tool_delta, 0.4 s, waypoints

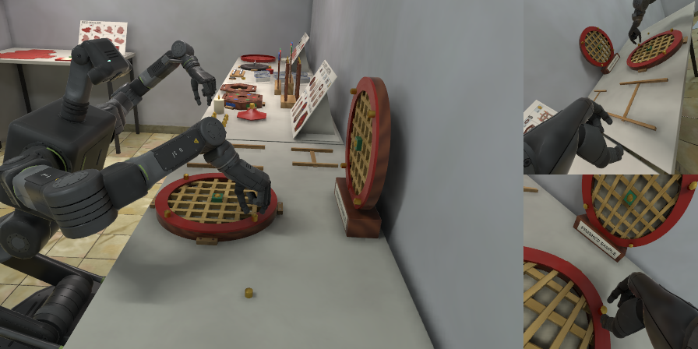R -1 483 838, 5 100 0, 100 -5 -3, 12, tips 15 28 124, 15 66 126, 6 43 74, -10 40 65, -21 39 59. L -211 393 1497, 13 99 -11, -73 17 66, 27, tips 15 -18 124, 15 -76 125, 6 -44 74, -10 -40 66, -22 -39 60. Base. Camera 547, 1 42 91, 100 -4 0

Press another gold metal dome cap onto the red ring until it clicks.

R499502498500499500497t500502500i500496500m500500500r500500500l500500500 L500500500500500500499t500500500i500500500m500500500r500500500l501500499 B500500500
